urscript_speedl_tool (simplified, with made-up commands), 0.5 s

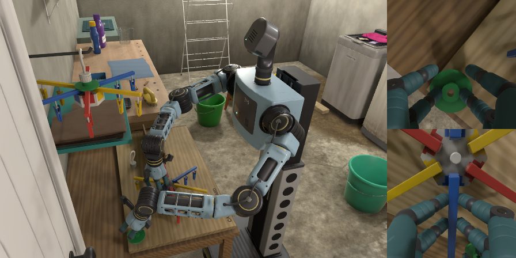R -135 848 864, 0 100 -1, 74 -1 -67, 5, tips 19 -8 131, 19 13 131, -19 12 131, -19 -10 131. L -207 892 703, -34 91 23, 57 0 82, 33, tips 19 25 131, 19 -24 131, -19 -20 133, -19 18 133. Base. Camera 1750, 1 54 84, 100 -1 0

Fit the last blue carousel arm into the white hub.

right: speedl(in_tool([0.000, 0.000, 0.021, 0.00, 0.00, 0.00]), a=5)
right: rq_move(255)
right: set_thumb([0.000, 0.000, 0.000])
right: set_index([0.000, 0.000, 0.000])
right: set_middle([0.000, 0.000, 0.000])
right: set_ring([0.000, 0.000, 0.000])
left: speedl(in_tool([0.000, 0.000, 0.000, 0.00, 0.00, 0.00]), a=5)
left: rq_move(180)
left: set_thumb([0.000, 0.000, 0.000])
left: set_index([0.000, 0.000, 0.000])
left: set_middle([0.000, 0.000, 0.000])
left: set_ring([0.000, 0.000, 0.000])
set_base([0.000, 0.000, 0.000])
